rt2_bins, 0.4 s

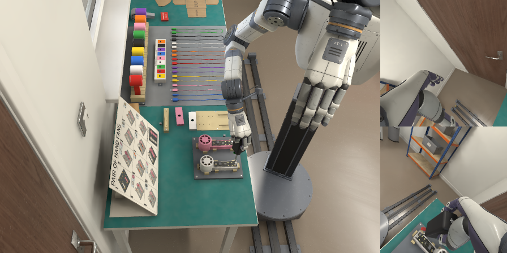R 318 -210 231, -2 4 -100, 75 66 1, 35, tips 6 20 123, 23 69 125, 7 73 125, -10 44 55, -22 42 51. L 597 -68 831, 0 0 -100, -100 0 0, 96, tips 15 12 123, 21 -106 124, 4 -106 125, -13 -107 122, -28 -104 102. Base. Camera 1110 -102 1342, -55 -23 -80, -41 91 2

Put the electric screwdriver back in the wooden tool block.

0 128 128 123 129 128 129 201 128 128 128 128 128 128 128 128 128 128 128 128 128 128 128 128 128 128 128 128 128 0 128 128 128 128 128 128 128 128 128 128 128 128 128 128 128 128 128 128
